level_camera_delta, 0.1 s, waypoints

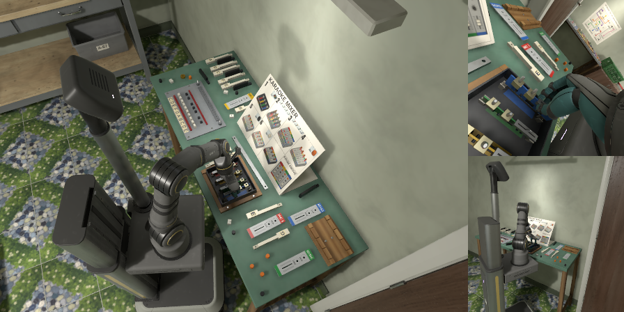R 10 1174 540, -2 100 6, 43 6 -90, 5, tips 13 31 104, 20 49 105, 5 49 105. Base. Camera 1247, 1 86 51, 100 -1 0

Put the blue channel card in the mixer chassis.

R501506501494500499495t502516494i498492497m499491496 B500499500
